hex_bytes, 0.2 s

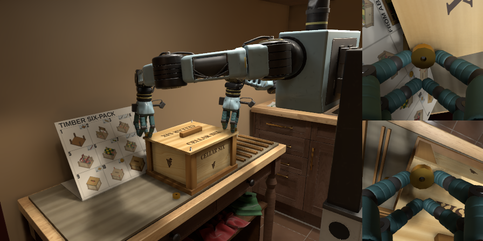R 191 335 1060, -8 100 3, -38 0 -93, 22, tips 18 -20 131, 19 19 132, -19 7 127, -19 -6 127. L -162 336 1018, -7 100 -4, 49 0 -87, 21, tips 19 19 131, 19 -18 131, -19 -7 127, -19 6 127. Base. Camera 533, -1 27 96, 100 3 0

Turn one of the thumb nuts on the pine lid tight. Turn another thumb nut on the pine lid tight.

8068117FE7CD810695C358007AB80C80085D80E8008368028007CA80280281F7FF7DD800697C4980085280C8007A280E8007CB801800835801800800800
